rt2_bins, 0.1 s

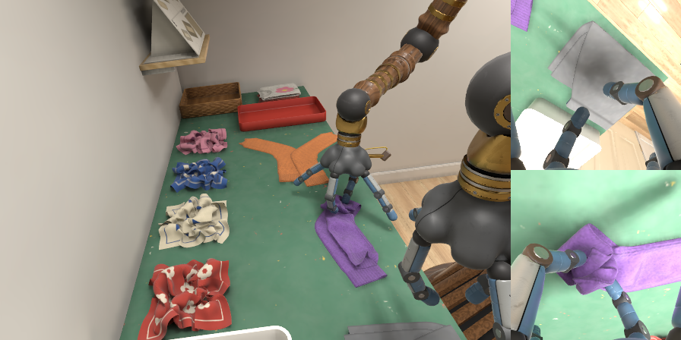R 534 -104 34, 12 12 -99, 68 71 17, 44, tips 0 -32 179, 146 0 158, 0 32 179, -146 0 157. L 517 361 229, 0 0 -100, -99 10 0, 35, tips 0 28 179, 146 0 157, 0 -27 178, -143 0 160. Base. Camera 769 649 644, -1 -85 -52, -99 7 -10

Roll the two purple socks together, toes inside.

0 128 128 128 129 128 128 198 128 128 128 128 128 128 128 128 128 128 128 128 128 128 128 128 128 128 209 128 128 128 128 128 128 128 128 128 128 128 128 128 128 128
